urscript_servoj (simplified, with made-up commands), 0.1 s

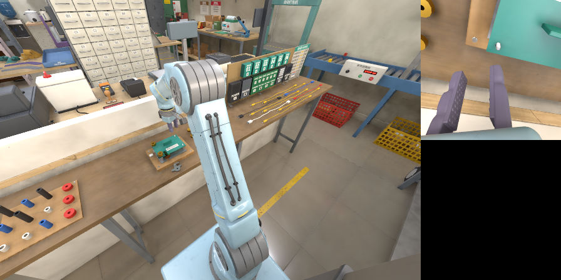R joints 9 28 3 92 -22 71 -53, 582 -59 83, 0 -1 -100, -48 87 -1, 28. Torso joints 367. Base. Camera 7 136 541, 60 -44 -67, -59 -81 0
servoj([0.1486, 0.4844, 0.0558, 1.5972, -0.3855, 1.2441, -0.9298])
rq_move(154)
set_torso([0.367])
set_base([0.000, 0.000, 0.0000])

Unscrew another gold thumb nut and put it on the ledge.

servoj([0.0319, 0.4344, 0.0388, 1.6340, -0.3811, 1.2621, -0.7112])
rq_move(156)
set_base([0.000, 0.000, 0.0001])
